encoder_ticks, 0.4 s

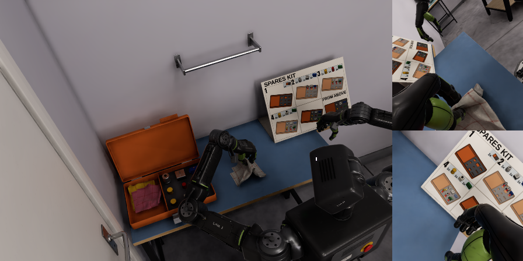R joints 116 85 -92 133 80 -77 48, 393 -304 104, 5 3 -100, 100 5 5, 46, tips 15 17 124, 21 77 125, 4 77 125, -12 78 122, -28 80 109. L joints 79 32 -58 94 104 -85 -37, 453 58 79, 3 -2 -100, 13 99 -1, 0, tips 16 -39 123, 21 -54 125, 5 -53 124, -13 -49 122, -27 -51 110. Torso joints 230. Base. Camera -305 486 1152, 69 -21 -69, -42 -89 -15
3362,3010,1004,3557,2955,1174,2591,46,15,17,124,21,77,125,4,77,125,-12,78,122,-28,80,109,2947,2415,1388,3116,3230,1076,1628,0,16,-39,123,21,-54,125,5,-53,124,-13,-49,122,-27,-51,110,230,0,0,2048

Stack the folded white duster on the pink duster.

3362,3010,1004,3557,2955,1174,2591,46,15,16,124,21,77,125,4,77,125,-12,78,122,-28,80,109,3008,2394,1412,3079,3259,1028,1658,0,17,-50,119,20,-46,122,4,-51,123,-13,-49,122,-27,-51,110,230,0,0,2048
